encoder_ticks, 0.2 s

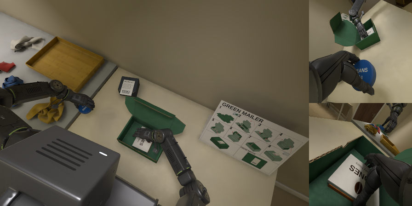R joints 24 14 -61 82 63 -57 -51, 356 69 30, -9 7 -99, -7 99 7, 81, tips -3 -16 97, 17 106 93, 3 91 101, -12 91 100, -25 102 74. L joints 24 91 -67 94 142 -42 -102, 337 436 142, 0 -2 -100, -41 91 -2, 73, tips 14 7 104, 18 -78 105, 3 -79 105, -10 -76 102, -24 -73 92. Torso joints 848. Base. Camera 141 -112 1036, 41 22 -89, 48 -88 1
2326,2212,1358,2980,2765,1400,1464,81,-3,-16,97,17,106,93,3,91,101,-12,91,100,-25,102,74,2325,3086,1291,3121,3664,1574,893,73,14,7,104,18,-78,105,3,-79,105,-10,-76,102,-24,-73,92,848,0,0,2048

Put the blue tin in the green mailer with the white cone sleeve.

2326,2212,1359,2981,2765,1400,1464,80,-3,-13,98,17,106,93,3,89,101,-12,88,101,-25,102,74,2327,3074,1297,3171,3602,1600,950,58,14,-11,107,17,-65,105,3,-71,105,-10,-74,102,-24,-73,92,848,0,0,2048
